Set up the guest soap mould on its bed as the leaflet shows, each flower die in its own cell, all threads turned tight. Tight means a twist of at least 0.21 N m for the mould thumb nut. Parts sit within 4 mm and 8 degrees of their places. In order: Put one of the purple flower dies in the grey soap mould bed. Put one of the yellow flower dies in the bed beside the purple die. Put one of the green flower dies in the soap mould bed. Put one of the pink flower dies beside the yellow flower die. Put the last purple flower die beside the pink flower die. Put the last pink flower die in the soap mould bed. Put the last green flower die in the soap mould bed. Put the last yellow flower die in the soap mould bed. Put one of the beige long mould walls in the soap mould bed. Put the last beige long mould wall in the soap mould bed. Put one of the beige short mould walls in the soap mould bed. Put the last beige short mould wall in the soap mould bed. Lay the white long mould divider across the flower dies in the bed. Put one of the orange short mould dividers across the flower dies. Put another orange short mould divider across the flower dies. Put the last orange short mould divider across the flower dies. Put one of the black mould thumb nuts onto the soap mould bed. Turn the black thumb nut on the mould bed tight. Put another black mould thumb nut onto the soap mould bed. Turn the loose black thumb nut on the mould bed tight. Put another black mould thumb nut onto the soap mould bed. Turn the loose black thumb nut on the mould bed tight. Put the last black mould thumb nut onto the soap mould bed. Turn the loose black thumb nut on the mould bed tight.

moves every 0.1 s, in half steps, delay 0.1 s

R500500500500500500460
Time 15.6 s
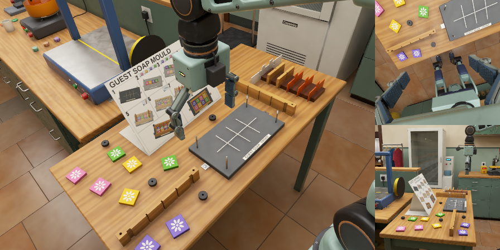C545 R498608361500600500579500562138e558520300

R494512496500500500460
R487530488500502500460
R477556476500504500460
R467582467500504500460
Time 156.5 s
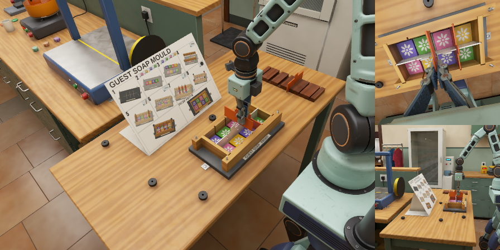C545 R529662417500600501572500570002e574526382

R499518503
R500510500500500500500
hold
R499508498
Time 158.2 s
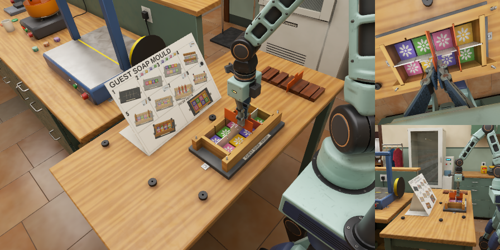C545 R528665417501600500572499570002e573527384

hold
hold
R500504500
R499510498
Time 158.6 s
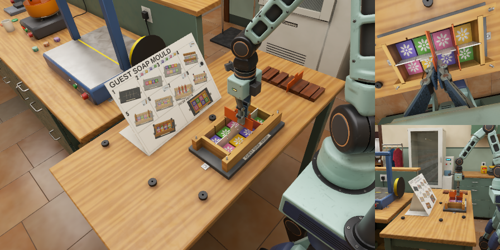C545 R528663417501600500572500570002e574527383

R499512498
R500510500
R503506501
hold
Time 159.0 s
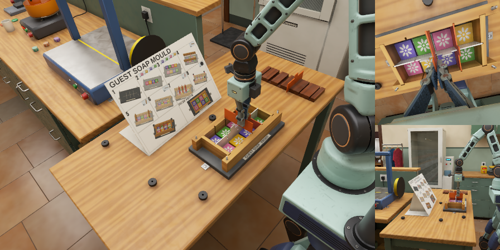C545 R528665417501600500572499570002e573527385

R501500502
R501500502
hold
R500502500
R499504498
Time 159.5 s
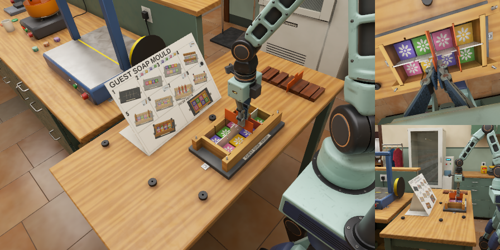C545 R529665417501600500572500570002e573528385

R499506498
hold
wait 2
R500502500
R500506500
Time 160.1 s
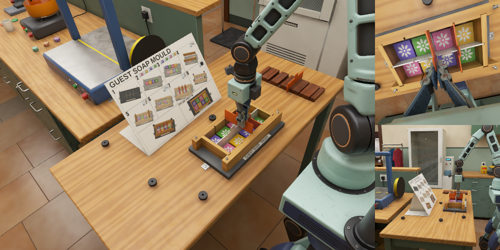C545 R529666417501600500572499570002e572528386

R500510500
R498512501
R498512501
R500512500
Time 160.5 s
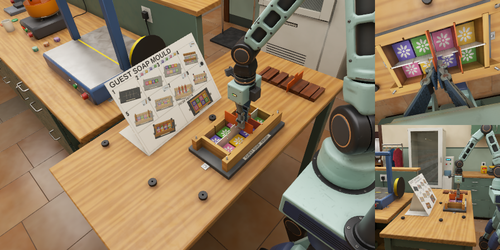C545 R529668417501600500572500570002e572529388

R500512500
R500510500
R500510500
R500512500
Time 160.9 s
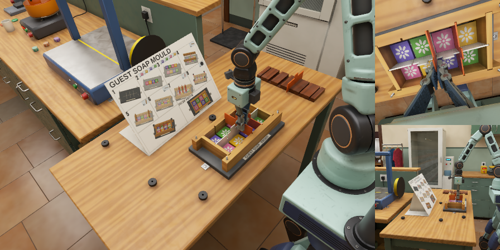C545 R528670417501600500572500570002e571530390

R500512500
R500510500
R500510500
R500510500
